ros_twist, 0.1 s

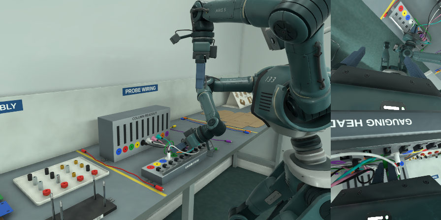R 465 19 67, 79 -14 -59, 19 98 2, 13. L 362 206 377, 0 0 -100, 0 -100 0, 110. Base. Camera 328 935 450, 19 -96 -22, -98 -20 1

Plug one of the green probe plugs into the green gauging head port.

right_twist: {linear: {x: -0.001, y: 0.001, z: -0.052}, angular: {x: 0.00, y: 0.00, z: 0.00}}
right_gripper: {position: 0.000}
left_twist: {linear: {x: 0.000, y: 0.000, z: 0.000}, angular: {x: 0.00, y: 0.00, z: 0.00}}
left_gripper: {position: 0.110}
cmd_vel: {linear: {x: 0.000, y: 0.000}, angular: {z: 0.00}}
